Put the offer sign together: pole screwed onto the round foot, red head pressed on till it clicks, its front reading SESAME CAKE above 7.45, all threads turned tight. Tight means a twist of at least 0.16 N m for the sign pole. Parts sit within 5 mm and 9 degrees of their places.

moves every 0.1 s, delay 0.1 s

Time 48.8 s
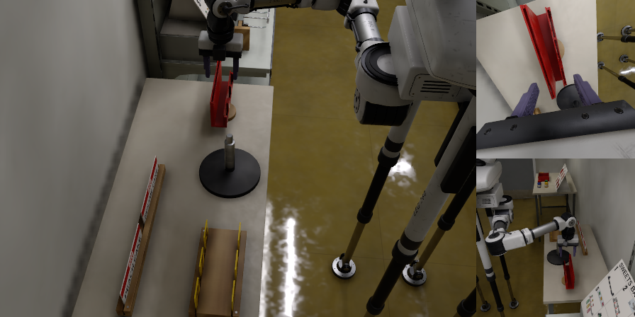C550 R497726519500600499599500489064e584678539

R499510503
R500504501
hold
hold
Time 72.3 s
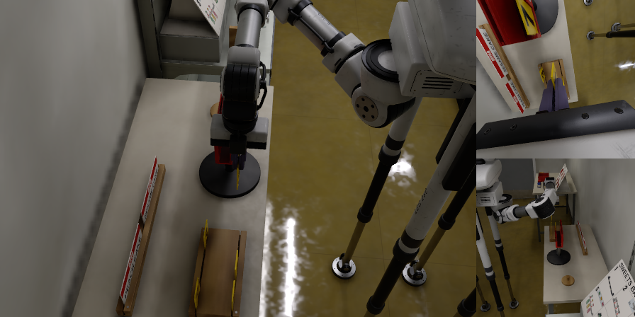C550 R507703422498600499599501490002e528651510

R498468548
R498471548
R498475549
R498489552e543503522
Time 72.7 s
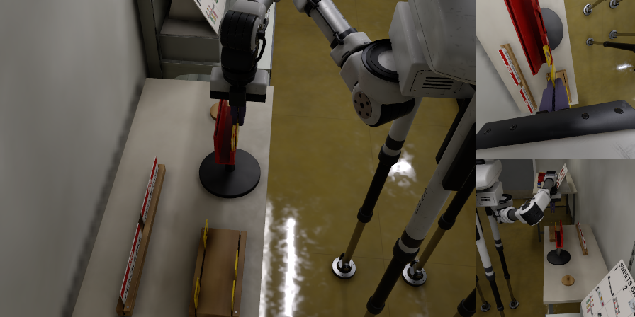C550 R507690442499600499599501490002e543652522

R498505552e546504521
R499522543e543503517
R499533531e531508512
R500533517
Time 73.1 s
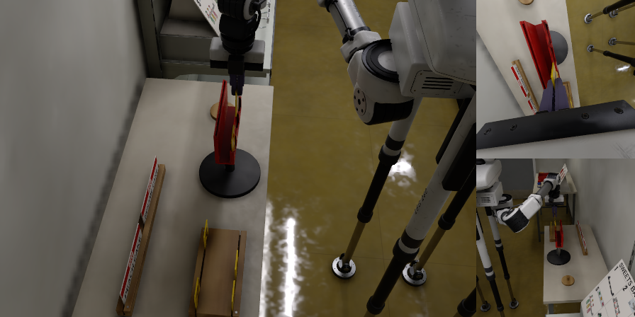C550 R507691462499600499599501489002e561655531

R500525506
R500514501
hold
hold
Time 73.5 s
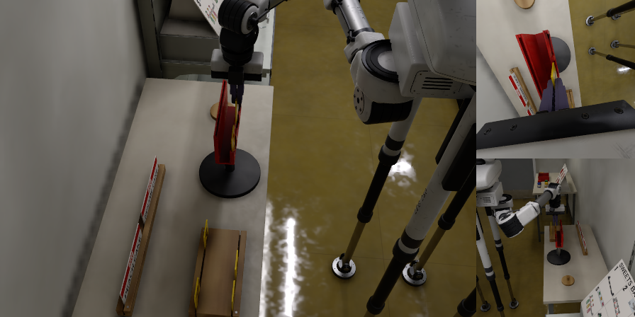C550 R506702467499600500599501490002e566659533

hold
R499502500500500499500
R499504500501500499500
R499506500
R500506500
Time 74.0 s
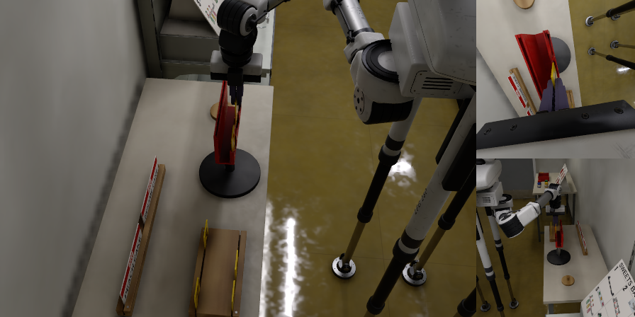C550 R506703467500600500599500489002e565659533

R499504501
R498503501
R498505500
R500509500
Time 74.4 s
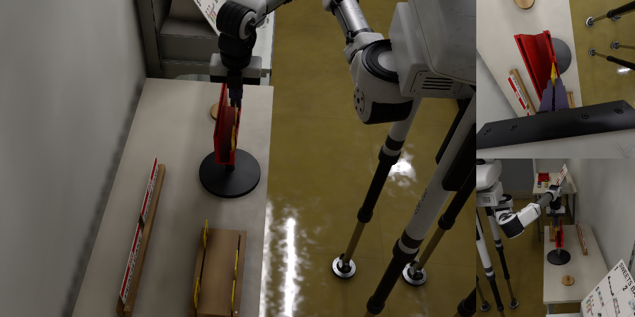C550 R506704467500600501599500489002e565660533

R500512500
R500514500
R500515500
R500515499
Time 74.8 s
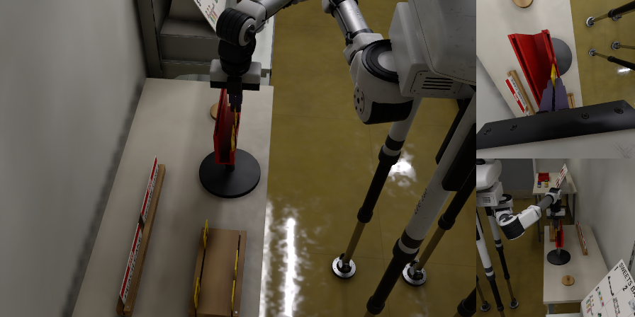C550 R506709467500600501599500489002e565662534

R500513500
R500509500
hold
R500501500
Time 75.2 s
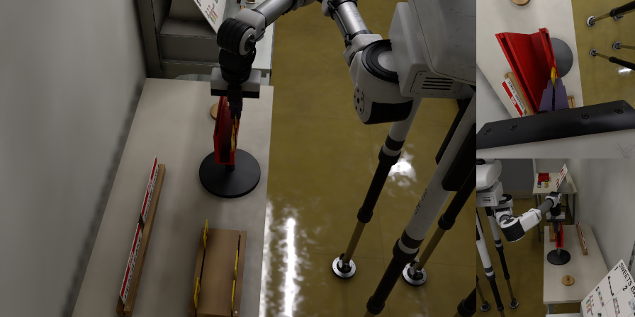C550 R506715467500600501599500489002e565664535

hold
hold
hold
R500501500500500500518
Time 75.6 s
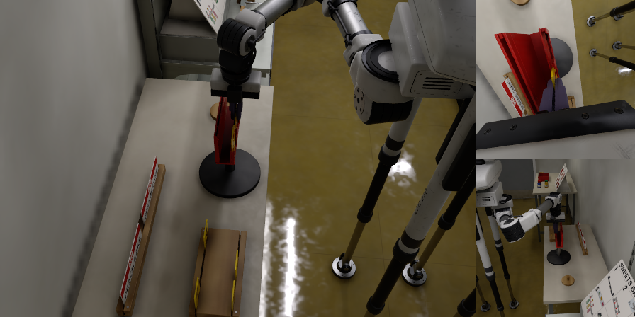C550 R506715467500600501599500489002e565665535

hold
hold
hold
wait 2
R500494500
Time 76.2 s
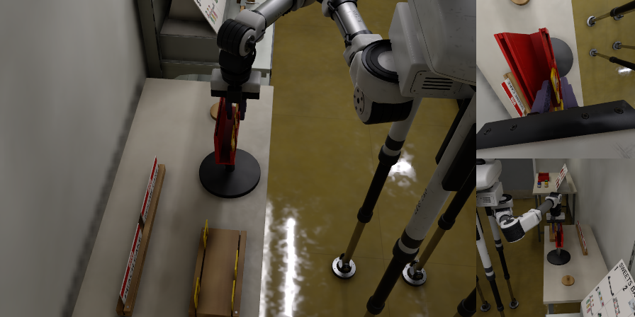C550 R506715467500600501599500489020e565665535

R500485500
R499474498
R499465494
R500467485
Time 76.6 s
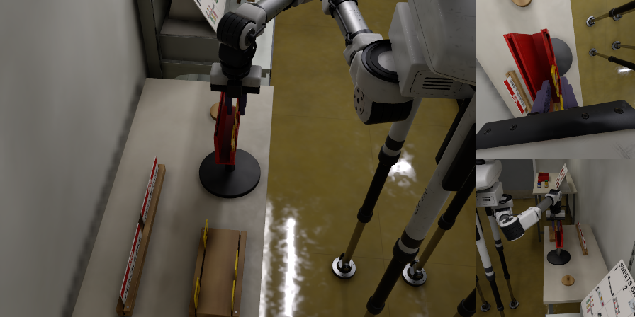C550 R506709467500600500599500489020e565662534

R500479473
R500494462
R499506454
R499513450
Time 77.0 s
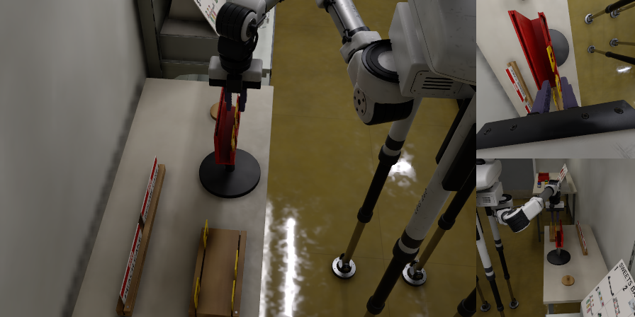C550 R506700456500600501599500489020e556654529

R500515448
R500515448e451505471
R500514448e450510468
R499515448
